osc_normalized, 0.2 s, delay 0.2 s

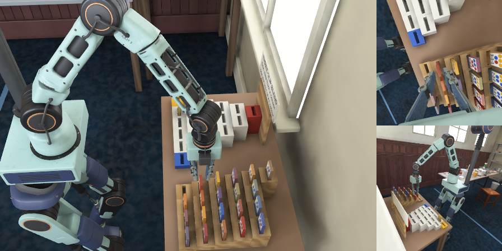R 472 -92 124, 0 1 -100, 100 0 0, 26. Base. Camera 383 -730 1153, 4 63 -78, 100 -7 0

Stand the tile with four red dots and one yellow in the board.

[-0.001, -0.002, -0.003, 0.000, 0.000, 0.000, 0.62, 0.000, 0.000, 0.000]
